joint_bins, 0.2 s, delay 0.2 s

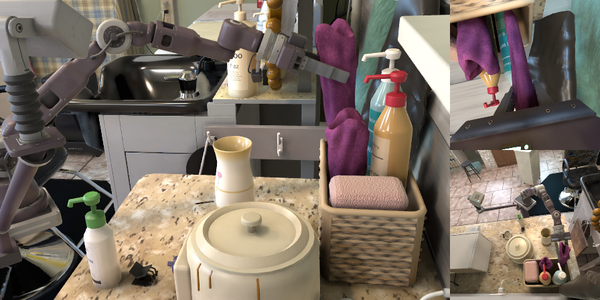R joints 9 47 -14 63 -69 17 86, 785 -299 351, 71 -60 -37, 64 76 0, 42. Camera 29 -1035 645, 47 78 -41, 84 -54 -5

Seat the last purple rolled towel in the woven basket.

129 140 124 125 129 122 132 85
